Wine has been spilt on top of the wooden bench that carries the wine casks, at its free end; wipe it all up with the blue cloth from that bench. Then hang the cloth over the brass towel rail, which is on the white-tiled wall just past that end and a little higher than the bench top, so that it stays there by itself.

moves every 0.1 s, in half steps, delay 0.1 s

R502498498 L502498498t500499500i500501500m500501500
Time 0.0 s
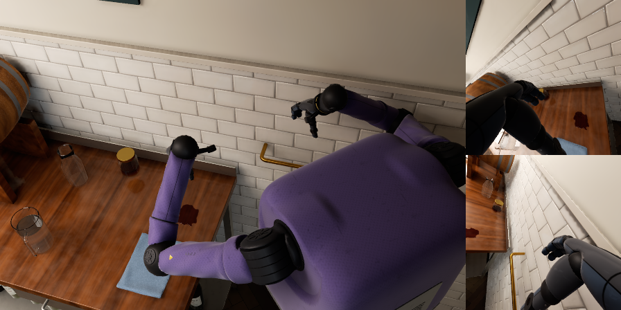C548 R553758514501600499454501589082t517489604i526592607m507592607e626756508 L458767486500600500546500411083t517511604i526408607m507408607e450760401

R501524494492504503500e516504498 L489500495500508500500t500489501i500512500m500512500
R503568488481508506500e542510495 L471504493500520500500
R506596479471512509500e558512494 L457506491502528500500t500485501i500511500m500511500
R507602475469514510500e553522486 L453508491502530500500t500487500i500511500m500511500
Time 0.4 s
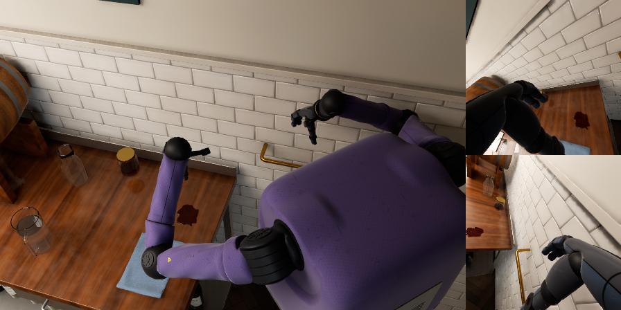C548 R553768512498599490458508590082t517489604i526592607m507592607e630757507 L453768485500600500537500407067t517501605i526418607m507418607e448759398

R509600471471516509500e541540473 L453508491500530500500t500487500i500512500m500512500
R512600466471516507500e536552464 L453506491500530500500t500487500i500512500m500512500
R514598460471516507500e534552462 L453508491500528500500t500495500i500511500m500511500
R517594456473516507500 L453508491502528500500t500497500i500505500m500505500
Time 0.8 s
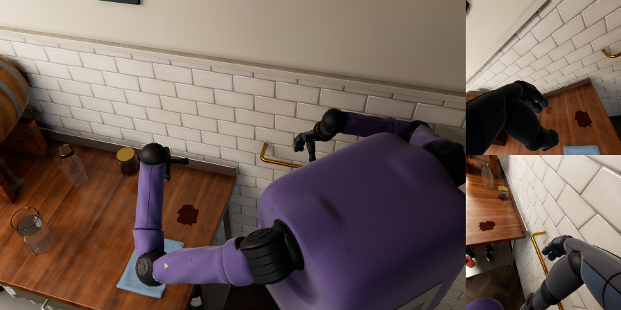C548 R555790505490594469467527591082t517489604i526592607m507592607e640764502 L443770484500600500516500401039t517486606i526432607m507432607e446757393

R521592451474516505500 L453508491502530500500t500498500i500504500m500504500
R523590449474516505500e530550448 L453506491500530502500
R524588445474516503500 L453506491500530502500t500499500i500502500
R526584441474516503500 L455508491500530500500t500494499i500506498m500504499
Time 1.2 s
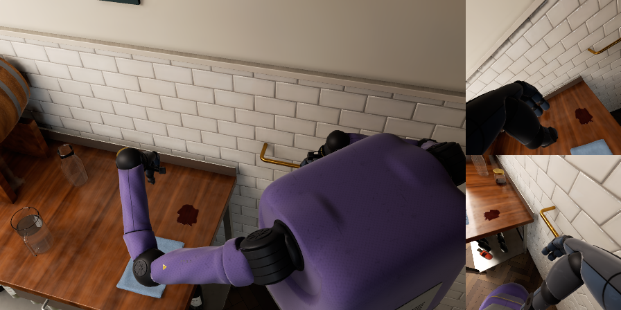C548 R559810494481586452477543587082t517489604i526592607m507592607e647775493 L432772482500600500494500400032t517484606i526437607m507437607e445755392

R527580437476516503500 L453508493500530500500t500498499i500502499m500501499
R529578432476516503500 L453508493500530502500t500499500i500499500m500499500
R524556447484512502500 L465504494500522502500
R513524474494506501500 L487500495
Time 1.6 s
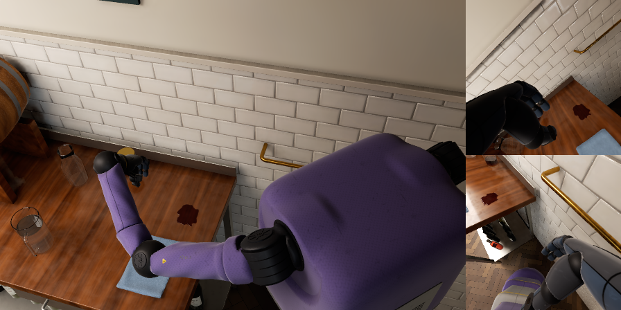C548 R564827480474576440486558580082t517489604i526592607m507592607e655782481 L422775481500600500472500404028t517482605i526438606m507438606e444752396

R503502494498502500500
hold
L502498498
hold
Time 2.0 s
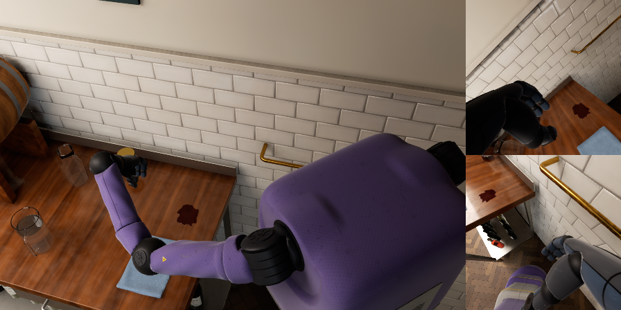C548 R564828479473575440487559579082t517489604i526592607m507592607e656783479 L421775481500600500470500405029t517482605i526437607m507437607e444751398

R504498498
R506496497 L506494495
L506494495
hold
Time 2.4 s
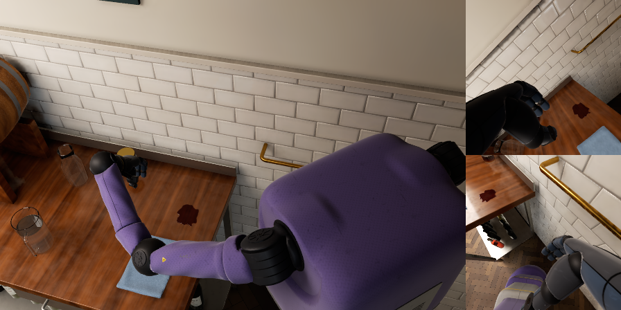C548 R565828479473575440487559579082t517489604i526592607m507592607e656783479 L421775481500600500470500405029t517482605i526437607m507437607e444751397

R502498498
hold
hold
R502502498 L504500498
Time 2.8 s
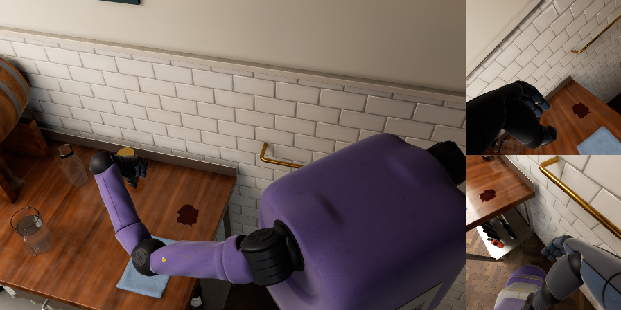C548 R565828479473575440487559579082t517489604i526592607m507592607e656783479 L421775481500600500470500405029t517482605i526437607m507437607e444751397

R502508498e498514496 L504508498e500510504
R502516498e497528492 L502516498e503522506
R502524498e497536492 L502524498e503530506
R502530500e497540492 L504528498e503536506
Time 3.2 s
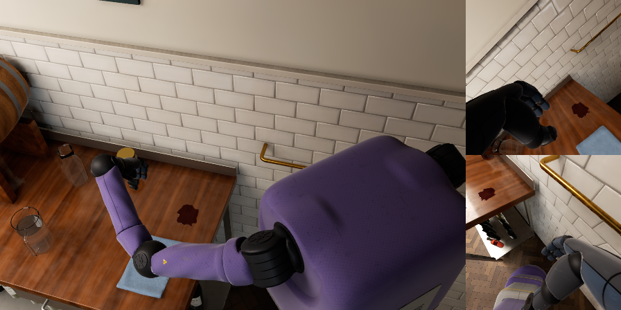C548 R565831478473575440487559579082t517489604i526592607m507592607e656786478 L421778481500600500470500405029t517482605i526437607m507437607e444754397

R502538500e497546492 L504536498e503542506
R502546498e497550490 L504544498e503546506
R504552498e497550490 L502550498e502548504
R504548498e497548492 L502546498e502546504
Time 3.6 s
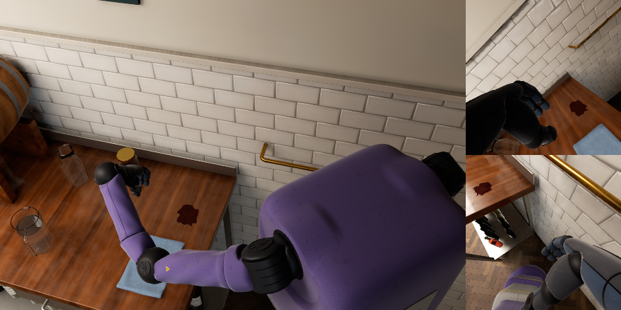C548 R565840478473575440487559579082t517489604i526592607m507592607e656795476 L421787480500600500470500405029t517482605i526437607m507437607e445763397

R502542500e495548494 L502544500e502546504
R502540500e496548496 L504540500e501544506
R502540498e496548496 L504538498e500544504
R502540498e496546496 L502538498e500544504
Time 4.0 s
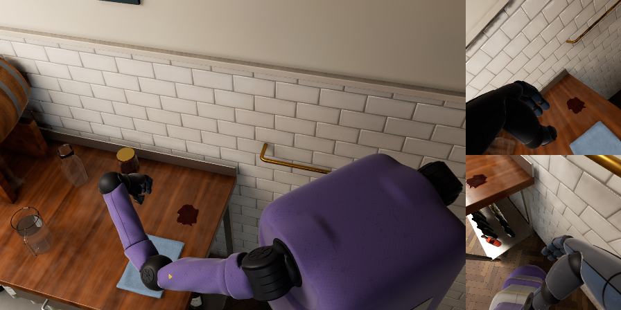C548 R565850479473575440487559579082t517489604i526592607m507592607e656806474 L421797481500600500470500405029t517482605i526437607m507437607e445773398

R502540498e496546496 L502540498e500544504
R502542498e498546496 L504542498e500546504
R502540498e498546498 L504538498e500544504
R502540500e498546498 L502540500e500544504
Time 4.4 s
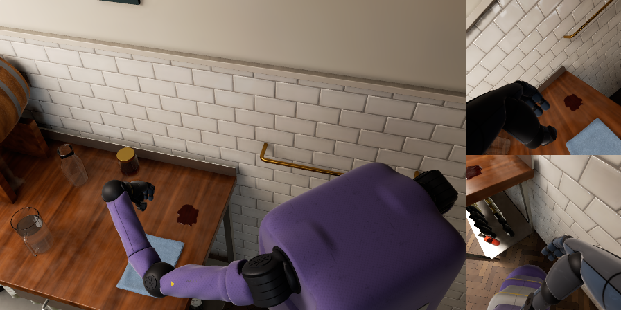C548 R565860478473575440487559579082t517489604i526592607m507592607e656816473 L421807480500600500470500405029t517482605i526437607m507437607e445783398

R502540500e496546498 L502540500e501544506
R502542498e496546496 L504540498e500544504
R502540498e498546496 L504538498e500544504
R504538498e498546498 L502538498e498542504
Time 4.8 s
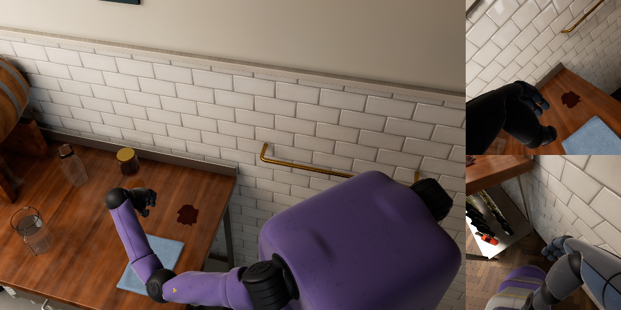C548 R565869478473575440487559579082t517489604i526592607m507592607e655826473 L421816481500600500470500405029t517482605i526437607m507437607e445792398

R504540500e498546498 L502540500e498544504
R502544500e496546498 L504542498e500546504
R502542500e496546498 L504540498e500546504
R502538498e496546498 L502536498e498542504
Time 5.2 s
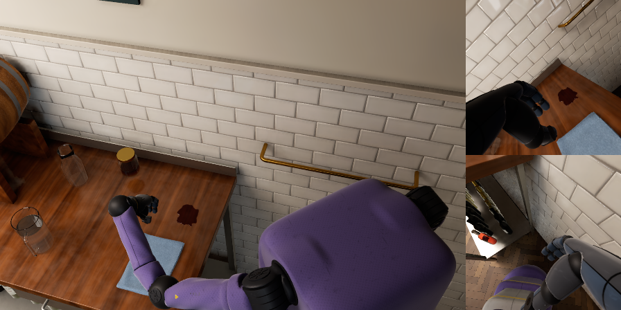C548 R565878479473575440487559579082t517489604i526592607m507592607e655836472 L421825480500600500470500405029t517482605i526437607m507437607e445802398

R502538498e496546498 L502536500e498542504
R502542498e496546498 L502540500e498544504
R502542500500500500500e496546498 L504542498e498546502
R502540500e496546498 L504540498e498544502
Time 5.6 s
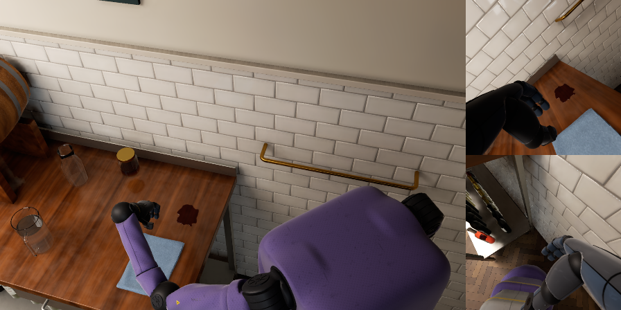C548 R565887478473575440487559579082t517489604i526592607m507592607e655845471 L421834481500600500470500404029t517482605i526437607m507437607e445812398

R502538498e496546498 L502538498e498544504
R502538498e496546498 L502538498e498544504
R502540498e496546498 L502540498e498544502
R502540498e496546498 L502536498e496542502
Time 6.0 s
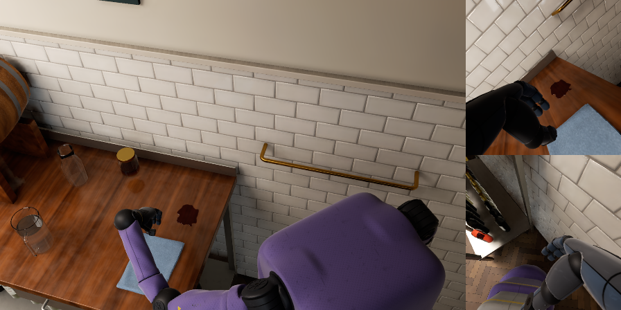C548 R565896478473575439487560579082t517489604i526592607m507592607e655855471 L421843481500600500470500405029t517482605i526437607m507437607e444821398

R502540500e496546498 L502538498e496544504
R502540500e496548496 L504540500500502500500e496546504
R502538500e496548496 L504536500e496544504
R502534498e496546498 L502530498e496542504
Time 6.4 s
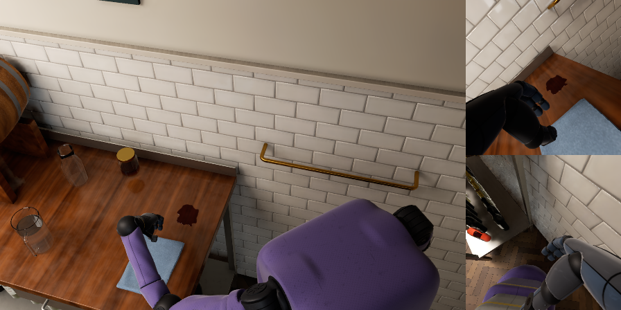C548 R565905479473575440487559579082t517489604i526592607m507592607e654865470 L421852481500600500470500405029t517482605i526437607m507437607e443831398

R502526498e496544500 L502524498e494540505
R502518498e496534496 L504518498e496528502
R502510500e495520494 L504508498e498516502
Re495508494 L502500498
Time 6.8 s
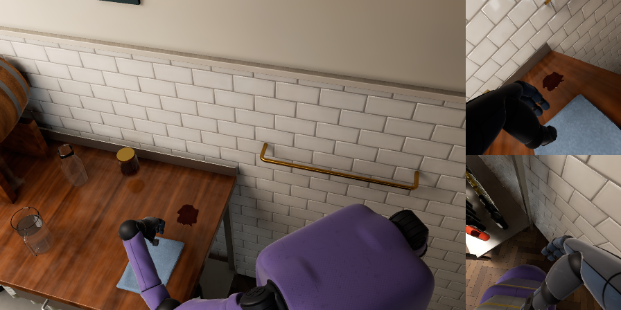C548 R565911479473575440487560579082t517489604i526592607m507592607e654874469 L421858481500600500469500405029t517482605i526437607m507437607e442839398

hold
hold
hold
hold
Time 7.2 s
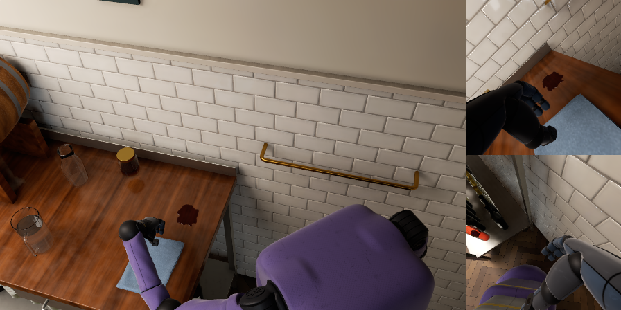C548 R565911479473575440487559579082t517489604i526592607m507592607e654875468 L421858480500600500470500405029t517482605i526437607m507437607e442840398

L500530500
L498558502
L498562502500498500500
L498548502
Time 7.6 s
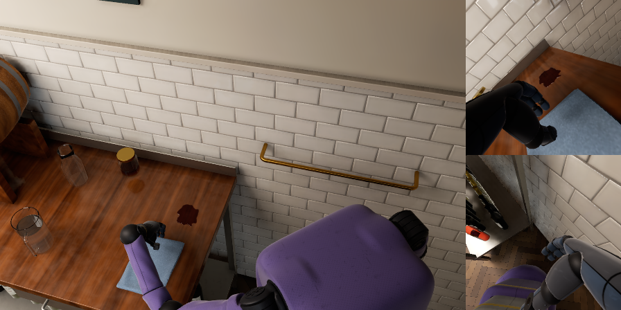C548 R565911479473575440487559579082t517489604i526592607m507592607e654875468 L420866481500600500470500405029t517482605i526437607m507437607e443842398

L500538500
L502528500
L502516500
hold
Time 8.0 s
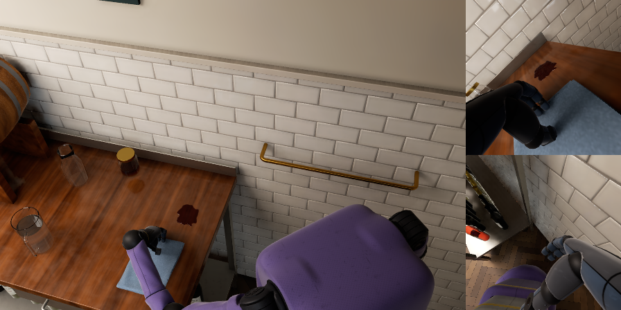C548 R565911479473575440487559579082t517489604i526592607m507592607e654875468 L420874481500600500470500405029t517482605i526437606m507437606e445845397

hold
L502504498
L502506498
hold
